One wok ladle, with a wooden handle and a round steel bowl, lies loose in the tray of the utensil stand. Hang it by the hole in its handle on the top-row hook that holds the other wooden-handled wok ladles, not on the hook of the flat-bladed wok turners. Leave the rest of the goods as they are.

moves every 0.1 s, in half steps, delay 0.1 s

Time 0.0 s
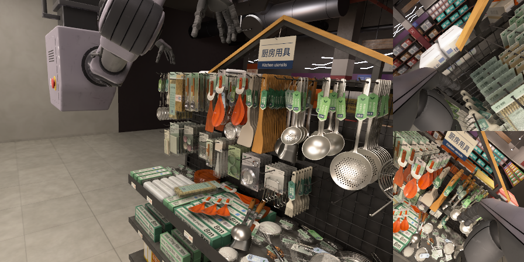C512 R510469437500600500581500559096t515488623i526605624m505606625r484606622l460602603e472477364 L452477654500600500420500441096t515512623i526395624m505394625r484394622l460398603e368432590

hold
R503502510502500500500 L486496495t500497501i500503501m500504500r500504500l501503501
R508504524506502498500 L463490486498502500500t500493501i499507501m500507500r501507500l501505503
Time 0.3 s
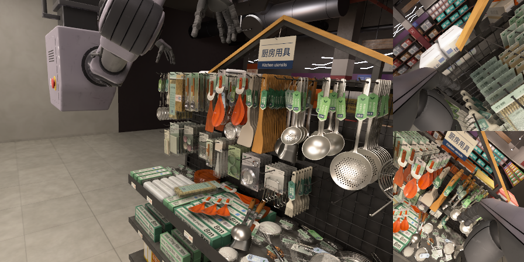C512 R510469437500600500581500559096t515488623i526605624m505606625r484606622l460602603e472477364 L451477654500600500420500441096t515512623i526395624m505394625r484394622l460398603e368432590

R513506537510502495500 L436490474496504502500t500490501i499510501m500510500r501510500l502507503
R517506551514502495500 L415494466496506502500t500489500i499510500m500511500r501510500l501506503
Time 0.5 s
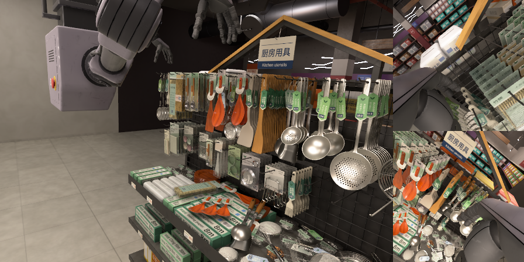C512 R511470440501600503581498559096t515488623i526605624m505606625r484606622l460602603e471476364 L447476652500600499419500441092t515507624i525400626m505399625r484399622l461402605e365431590

R522506559514504495500 L411508456496508502500t500490500i499510500m500511500r501511500l501505502
R524506561516506493500 L412526450498514504500t500489500i499510500m500511500r501511500l501506502
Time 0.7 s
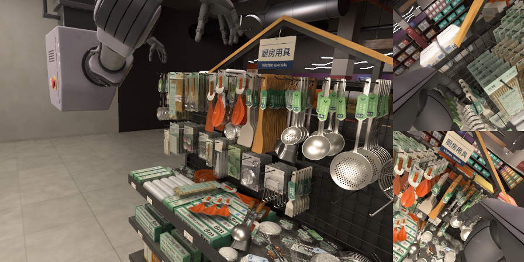C512 R513471446503600507581494558096t515488623i526605624m505606625r484606622l460602603e470474364 L438475648499600498418499443079t515500624i525407626m505406625r485406622l462406607e355432589

R526506560518504493500 L428550447500520504500t500489500i499511500m500511500r501511500l502508502
R528504562520504493500 L448570447500528502500t500488500i499510500m500511500r501511500l502509502
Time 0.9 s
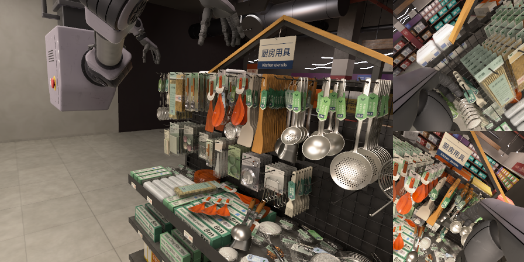C512 R516472452505599512582489556096t515488623i526605624m505606625r484606622l460602603e464466364 L429479643498600498415498448066t515494624i524413626m505413625r486413622l463410608e344436589

R530502560518504493500 L472586448502532502500t500489500i499510500m500511500r501511500l502510501
R530502564520504493500 L491596453502534500500t500490500i499510500m500511500r501511500l502510500
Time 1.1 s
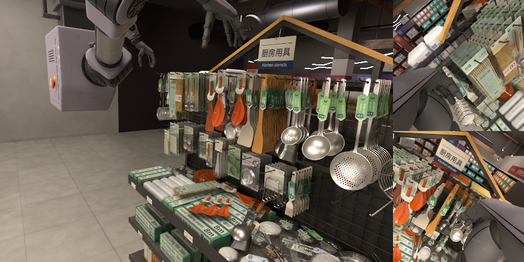C512 R519472458508598518583484554096t515488623i526605624m505606625r484606622l460602603e464463366 L424486637498600499410498457052t515487624i523420626m505420625r486420622l464416609e334443591

R530502564520504493500 L507598457504532498500t500497500i500505500m500505500r500505500l502510500
R530500564521504491500 L517598461502532496500t500498500i500504500m500504500r500504500l501504500
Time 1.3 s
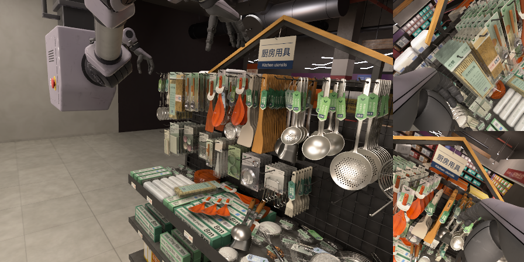C512 R522472465510596524583478552096t515488623i526605624m505606625r484606622l460602603e462457368 L424496633498600501405499468040t515481624i523426626m505427625r487426622l466422609e329453595

R529498566521502491500 L522598462502530494500t500497500l501504500
R523500569522500493500 L524598466501528492500i500504499r500501500
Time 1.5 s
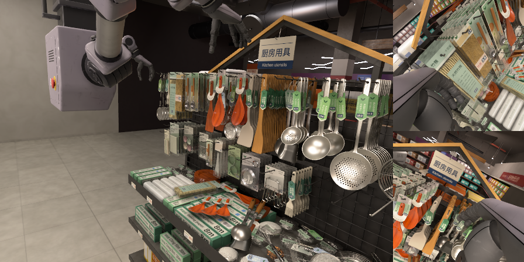C512 R525472472514594531583472549096t515488623i526605624m505606625r484606622l460602603e463452370 L426506629500600502402500478038t515481624i523427626m505428625r487428622l466426610e327461598

R518500565520500495500 L524598466503526490500t500490498i499506498m500503499
R512498559518500497500 L524596468503524488500t499500500i500501500m500501500
